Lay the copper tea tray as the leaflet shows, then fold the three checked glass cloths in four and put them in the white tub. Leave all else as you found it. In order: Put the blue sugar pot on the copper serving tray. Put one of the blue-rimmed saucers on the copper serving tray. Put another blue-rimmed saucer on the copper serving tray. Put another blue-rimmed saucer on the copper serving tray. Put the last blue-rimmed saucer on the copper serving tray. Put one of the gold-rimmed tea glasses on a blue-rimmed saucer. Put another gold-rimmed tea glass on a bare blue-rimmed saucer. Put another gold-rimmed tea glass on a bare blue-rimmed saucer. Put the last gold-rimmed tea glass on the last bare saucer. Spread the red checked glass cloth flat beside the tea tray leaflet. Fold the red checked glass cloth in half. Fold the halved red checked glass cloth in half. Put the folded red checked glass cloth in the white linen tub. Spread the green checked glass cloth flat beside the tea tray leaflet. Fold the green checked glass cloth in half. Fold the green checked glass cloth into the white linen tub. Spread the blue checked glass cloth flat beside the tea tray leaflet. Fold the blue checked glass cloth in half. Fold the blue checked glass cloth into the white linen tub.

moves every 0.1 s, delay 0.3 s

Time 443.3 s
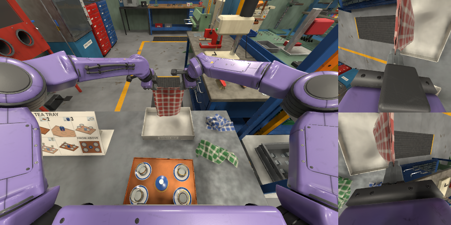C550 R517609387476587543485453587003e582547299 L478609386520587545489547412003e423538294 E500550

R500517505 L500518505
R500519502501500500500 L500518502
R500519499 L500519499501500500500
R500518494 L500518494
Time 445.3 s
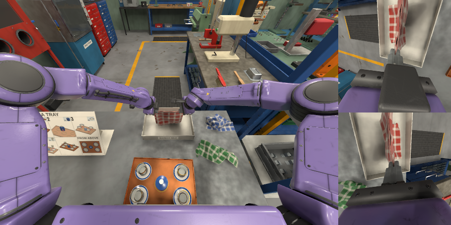C550 R517639365476589538485458589003e588550298 L479639364520590539489542410003e427535293 E500550

R500523468496500500500 L500522468496500500500
R500518475 L500518474
R501513481 L499513481497500500500
R500508489498500500500 L499508489
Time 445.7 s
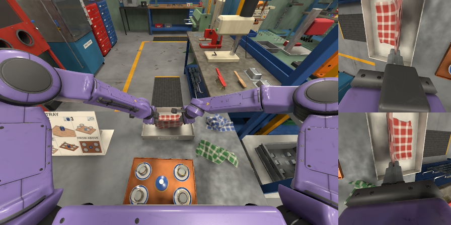C550 R518647353476591534485462591003e589549297 L479647353520591535489538408003e433532292 E500550

hold
hold
L500501499
hold
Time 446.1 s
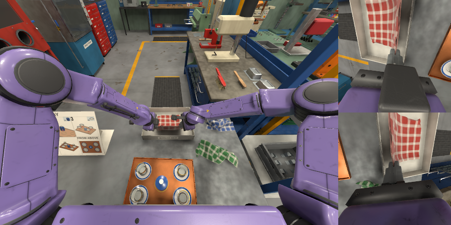C550 R518652347476592532485464592003e589550297 L479652346520592533490535407003e439531292 E500550

hold
hold
hold
hold
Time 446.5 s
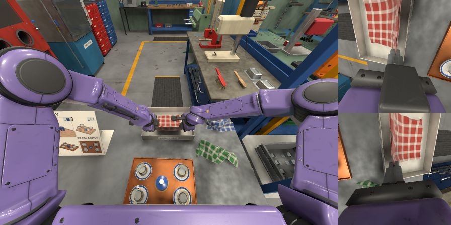C550 R518652346476592531485465592003e589550297 L479652346520592532489535407003e439531292 E500550

R500500502 L500500503
R500500506499500500500 L501500507499500500500e481509507
R500501513497500500500 L501501513497500500500e467519513
R499502520495500500500 L500502520495500500500
R499504527494500500500 L499503527494500500500
R499506532493500500500 L498505532493500499500
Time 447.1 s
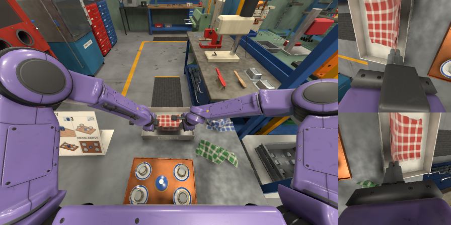C550 R518652347476592531485465592003e589550298 L479652346520592532489535407003e438532292 E500550

R500509533494500500500 L498508534493500499500
R500511533494500500500 L499512533494500500500
R500515532495500500500 L499516532495500500500
R500519532496500500500 L499519531496500500500
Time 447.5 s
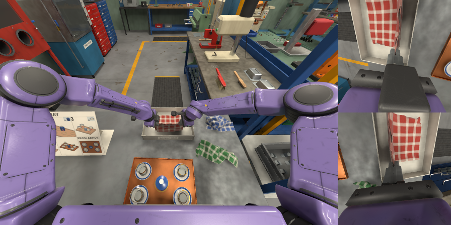C550 R518654353476594526485470594003e588555300 L479653353520594527489530405003e427541297 E500550

R500521531497500500500 L499521531
R500523531498500500500 L499523531497499500500
R500524530498500500500 L500524531
R500525530 L500525530498500500500
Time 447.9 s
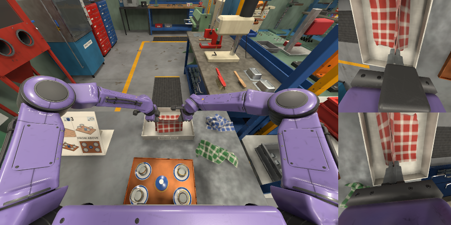C550 R517657363476595520485476596003e584562304 L479657363521596521489524404003e423553302 E500550

R500525529 L500526529
R500526528 L500526528
R500527528 L499527527
R500528526 L499528526501499500500
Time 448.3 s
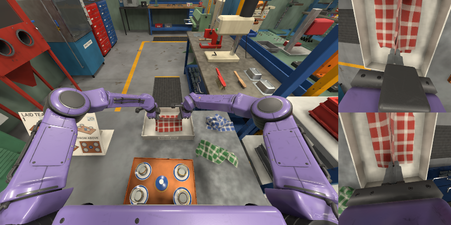C550 R517665373476596517484479596003e578572306 L479665372520596519490521403003e426565306 E500550

R500527524 L500527524
R500524521501500500500 L500524521
R500519517 L500519517501500500500
R500513512 L500513512
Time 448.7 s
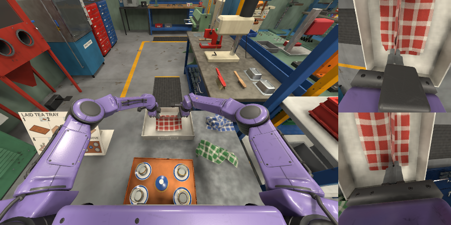C550 R517673381476596517484479597003e570583308 L478672380521596518489520403003e432577307 E500550

R500508507 L500508507
hold
hold
R500501500501500500500
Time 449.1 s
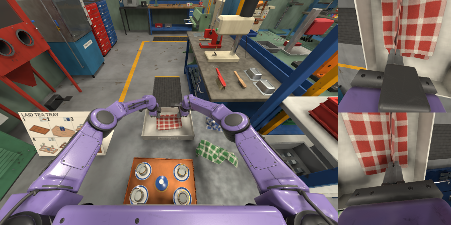C550 R517679387476595517484479596003e561592307 L478679386521596519489521403003e438588307 E500550

R500500500
hold
hold
hold
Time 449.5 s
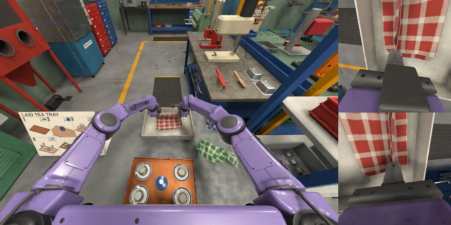C550 R517680388476595518484478596003e558594306 L478680387521596519489522403003e440590306 E500550

R500501501501500500504 L499501501501500500510
R500503503502500500516 L499502503502500500516
R500504504 L499503504503500500500
R500504505503500500505 L500504505503500500506
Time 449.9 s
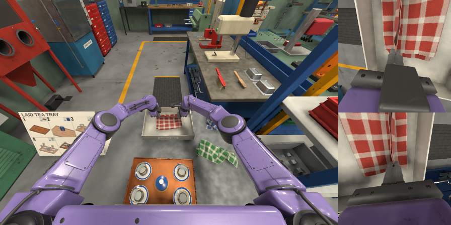C550 R517680388476595518484477596003e559594306 L478680387521596519489522403003e440590306 E500550

R500502506503500500500 L500503506503500500500
R500501507504500500500 L500502507504500500500
R500500512506500500500 L500500511506500500500
R500499516508500500500 L500499516509500500500
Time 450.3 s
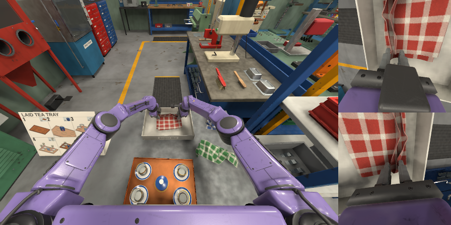C550 R517681389476595520484475596024e558595306 L478681388521595522489524404025e440591306 E500550

R500496519510500500500 L500495519510500500500
R500491519511500500500 L500490519511500500500
R500480514510500500500 L501480514510500500500
R500469508508500500500 L501470507508500500500
